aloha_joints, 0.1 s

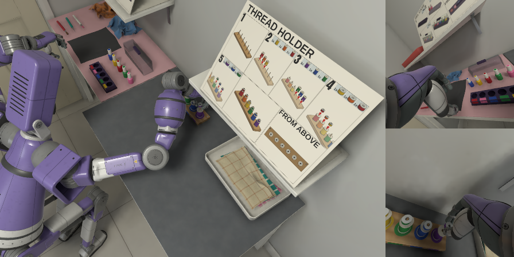R joints 134 52 -58 78 -132 99 -129, 680 -402 99, 3 -2 -100, 78 -62 4, 12, tips 15 33 125, 21 60 125, 4 61 126, -13 53 122. L joints 155 67 -63 128 73 -97 59, 519 245 202, 34 3 -94, -94 -8 -34, 40, tips 15 -19 124, 21 -74 126, 4 -74 125, -13 -74 122. Torso joints 130. Base. Camera -9 -814 1081, 47 31 -83, 55 -84 0
[2.703, 1.175, -1.093, 2.229, 1.281, -1.687, 1.036, 0.42, 0.015, -0.019, 0.124, 0.021, -0.074, 0.126, 0.004, -0.074, 0.125, -0.013, -0.074, 0.122, 2.339, 0.900, -1.019, 1.364, -2.301, 1.727, -2.259, 0.13, 0.015, 0.033, 0.125, 0.021, 0.060, 0.125, 0.004, 0.061, 0.126, -0.013, 0.053, 0.122, 0.130, 0.000, 0.000, 0.000]

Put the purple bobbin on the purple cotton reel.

[2.703, 1.175, -1.093, 2.229, 1.281, -1.687, 1.036, 0.41, 0.015, -0.020, 0.124, 0.021, -0.073, 0.125, 0.004, -0.074, 0.125, -0.013, -0.074, 0.122, 2.334, 0.905, -1.019, 1.371, -2.299, 1.725, -2.256, 0.00, 0.016, 0.043, 0.122, 0.021, 0.054, 0.123, 0.004, 0.056, 0.124, -0.013, 0.053, 0.122, 0.130, 0.000, 0.000, 0.000]
